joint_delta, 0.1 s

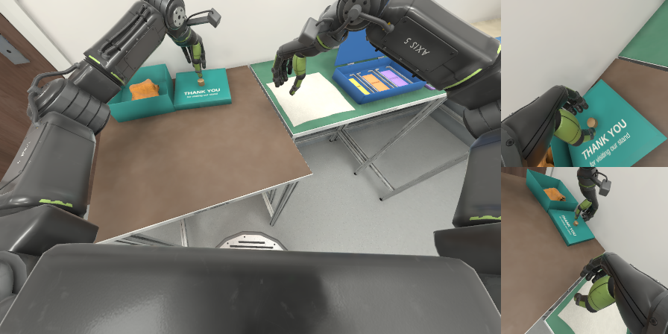R joints 93 38 -75 98 -97 71 -161, 524 -82 133, 0 1 -100, 74 68 1, 34, tips 15 22 124, 21 71 126, 4 72 125, -12 72 122, -28 74 109. L joints 84 27 -65 65 52 -77 37, 682 196 87, 1 0 -100, -100 -6 -1, 40, tips 15 -20 125, 21 -74 125, 4 -74 125, -13 -75 122, -27 -77 109. Torso joints 264. Base. Camera 91 2 417, 51 2 -86, 3 -100 0

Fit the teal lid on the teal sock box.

R500500500500500500500499t500500500i500500500m500500500r500499500l500500500 L486511505496516526455492t500491499i500504499m500502499r500503500l500503500 B500500500
